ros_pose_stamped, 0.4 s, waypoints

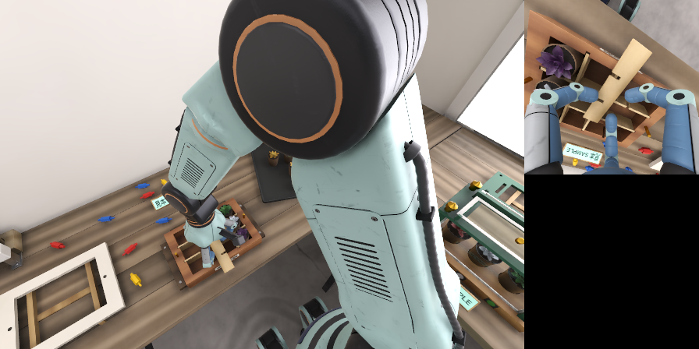R 328 146 42, -1 0 -100, -4 100 0, 41, tips 0 -29 132, 24 15 132, -25 14 132. Base. Camera 40 171 657, 53 -33 -78, -52 -85 0
pose: {position: {x: 0.3277, y: 0.1459, z: 0.0420}, orientation: {x: 0.018, y: -1.000, z: 0.001, w: 0.003}}
gripper: {position: 0.0413}
thumb: {thumb_x: 0.0000, thumb_y: -0.0287, thumb_z: 0.1324}
index: {index_x: 0.0245, index_y: 0.0145, index_z: 0.1321}
middle: {middle_x: -0.0251, middle_y: 0.0141, middle_z: 0.1324}
base: {forward: 0.0000, left: 0.0000, turn_left: 0.000}

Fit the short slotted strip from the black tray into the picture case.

pose: {position: {x: 0.3273, y: 0.1463, z: 0.0936}, orientation: {x: 0.022, y: -1.000, z: -0.002, w: 0.006}}
gripper: {position: 0.0437}
thumb: {thumb_x: 0.0000, thumb_y: -0.0288, thumb_z: 0.1323}
index: {index_x: 0.0255, index_y: 0.0153, index_z: 0.1321}
middle: {middle_x: -0.0256, middle_y: 0.0149, middle_z: 0.1331}
